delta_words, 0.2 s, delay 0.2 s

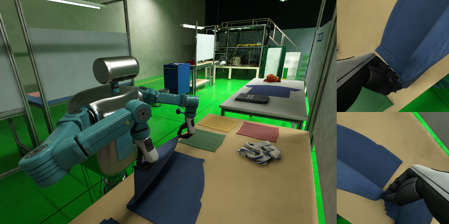R -115 409 565, -47 82 32, 68 57 -46, 0, tips 15 37 125, 22 51 126, 6 50 125. L 56 495 959, -59 70 40, -58 -71 39, 1, tips 16 -35 125, 21 -51 126, 7 -51 125. Base. Camera 1435, -1 34 94, 100 3 0

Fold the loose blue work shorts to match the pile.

R right 39 down 25 near 26 tipaway 4 tipleft 6t505541477i496472485m499487492 L right 22 down 12 near 15 tipaway 3 tipleft 5 close 1t504460479i496527485m498511494 B500500500
